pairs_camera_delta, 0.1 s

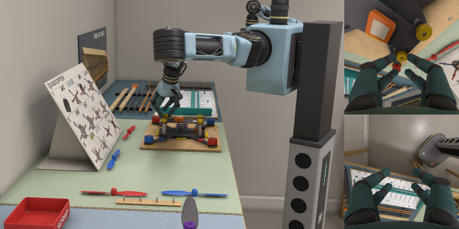R 368 -284 2098, -2 97 26, 21 26 -94, 42, tips 19 -29 131, 19 29 131, -19 29 131, -19 -29 131. L -34 -12 1689, -20 83 53, -87 11 -49, 18, tips 18 18 131, 19 -17 131, -19 -14 130, -19 15 130. Base. Camera 509, 2 -97 -26

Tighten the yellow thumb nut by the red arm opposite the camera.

R: position x=+0 y=+0 z=+0 thumb thumb_x=+0 thumb_y=-1 thumb_z=+1 index index_x=+0 index_y=+0 index_z=+0 middle middle_x=+0 middle_y=+0 middle_z=+0 ring ring_x=+0 ring_y=+0 ring_z=+0 | L: position x=+9 y=+0 z=+2 rotation rx=-0.4 ry=+33.0 rz=+8.3 grip=-17 thumb thumb_x=+0 thumb_y=-11 thumb_z=-4 index index_x=+0 index_y=+19 index_z=-8 middle middle_x=+0 middle_y=+16 middle_z=-7 ring ring_x=+0 ring_y=-16 ring_z=-7 | base forward=+0 left=+0 turn_left=+0.0
